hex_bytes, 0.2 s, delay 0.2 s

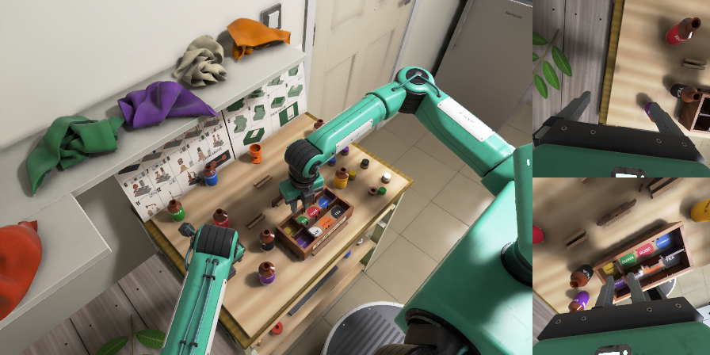R 72 815 534, 0 100 0, 91 0 42, 26. L -139 801 332, -12 98 13, 74 0 68, 110. Base. Camera 953, -2 79 62, 100 3 0

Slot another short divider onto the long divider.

91C7EC8597FF7FCAE3C36800800800800800800000800800800
